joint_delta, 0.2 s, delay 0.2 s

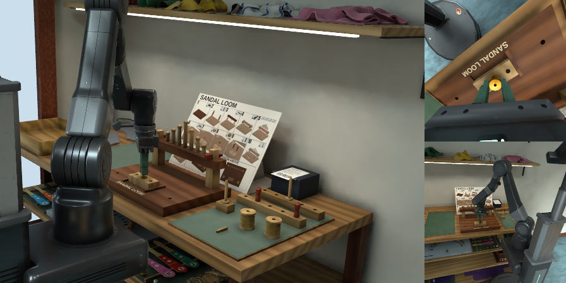R joints -44 39 99 0 42 -106, 421 254 84, 0 0 -100, 50 87 0, 25. Torso joints 480. Base. Camera -524 -1056 626, 66 70 -26, 73 -68 5

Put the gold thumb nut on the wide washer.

R500497499500504500475
